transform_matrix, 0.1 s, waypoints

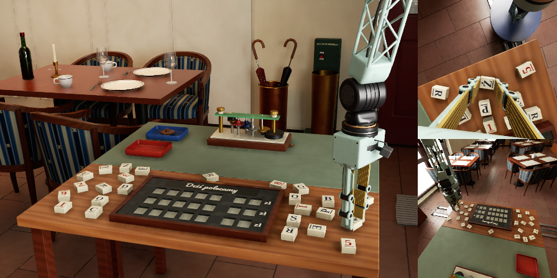R 366 -439 31, 0 0 -100, 50 87 0, 43. Base. Camera 351 854 690, 29 -90 -33, -95 -30 -2
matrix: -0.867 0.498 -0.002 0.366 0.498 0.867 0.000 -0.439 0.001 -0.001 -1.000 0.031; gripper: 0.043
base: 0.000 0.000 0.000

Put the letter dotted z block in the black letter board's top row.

matrix: -0.871 0.491 -0.003 0.366 0.491 0.871 0.003 -0.439 0.004 0.001 -1.000 0.043; gripper: 0.034
